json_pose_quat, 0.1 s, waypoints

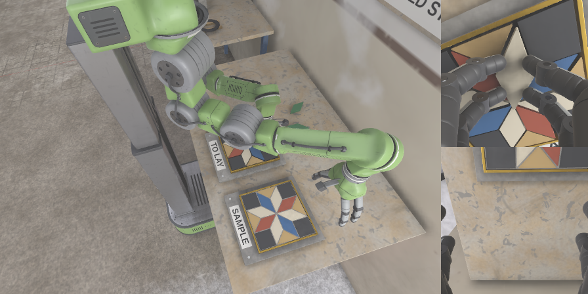R 399 -514 192, 0 -1 -100, 0 100 -1, 126, tips 18 -74 147, 18 74 147, -18 74 147, -18 -74 147. L 318 -179 59, -1 0 -100, -39 -92 0, 14, tips 19 14 146, 18 -16 146, -18 -16 146, -18 17 147. Base. Camera 49 -678 867, 11 54 -83, 96 -29 -6
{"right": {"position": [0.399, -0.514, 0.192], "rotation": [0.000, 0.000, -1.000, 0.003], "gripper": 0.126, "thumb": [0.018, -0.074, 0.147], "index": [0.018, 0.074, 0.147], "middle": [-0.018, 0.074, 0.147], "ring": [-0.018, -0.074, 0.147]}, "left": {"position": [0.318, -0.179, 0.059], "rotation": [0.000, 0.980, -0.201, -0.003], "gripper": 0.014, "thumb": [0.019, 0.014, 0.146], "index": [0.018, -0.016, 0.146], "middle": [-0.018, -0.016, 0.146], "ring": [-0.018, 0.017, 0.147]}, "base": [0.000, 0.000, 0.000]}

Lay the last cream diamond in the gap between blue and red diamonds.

{"right": {"position": [0.400, -0.513, 0.191], "rotation": [0.000, 0.000, -1.000, 0.000]}, "left": {"position": [0.318, -0.178, 0.056], "rotation": [0.001, 0.980, -0.197, -0.001], "gripper": 0.001, "thumb": [0.019, 0.010, 0.144], "index": [0.018, -0.006, 0.143], "middle": [-0.018, -0.007, 0.143], "ring": [-0.018, 0.006, 0.143]}}
